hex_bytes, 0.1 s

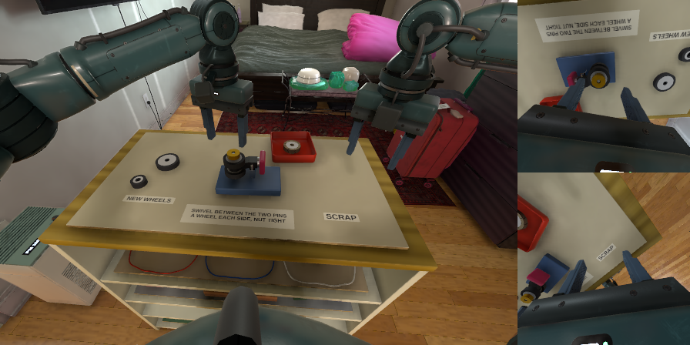R 218 254 333, 0 100 0, 81 0 -59, 67. L -71 261 405, -1 100 1, -93 -1 36, 66. Base. Head -4 42. Camera 412, 0 67 74, 100 0 0

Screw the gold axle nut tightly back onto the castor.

80080080080080080064987C8A67A08008008005C7800800800800800
